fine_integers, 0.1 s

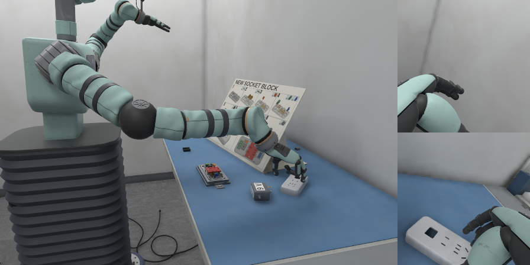R 652 -430 40, 26 23 -94, 67 -74 0, 41, tips 13 3 104, 12 76 105, 5 37 62. L 404 355 498, 84 -33 -42, -34 -94 7, 81, tips 13 10 103, 18 -89 104, 3 -89 105. Base. Camera 248 -1066 373, 21 94 -28, 98 -22 -1
65191,-42998,3984,-27753,-10677,-4960,4136,1262,256,10433,1235,7636,10514,549,3670,6197,40390,35473,49821,24387,-3684,15298,8060,1270,1028,10333,1783,-8898,10428,340,-8947,10526,0,0,0

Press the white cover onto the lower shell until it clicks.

67320,-42540,2722,-27735,-10767,-4923,4118,1268,250,10433,1238,7652,10513,551,3671,6207,40451,35508,49790,24368,-3676,15304,8060,1270,1027,10333,1783,-8897,10428,340,-8946,10526,3,3,2
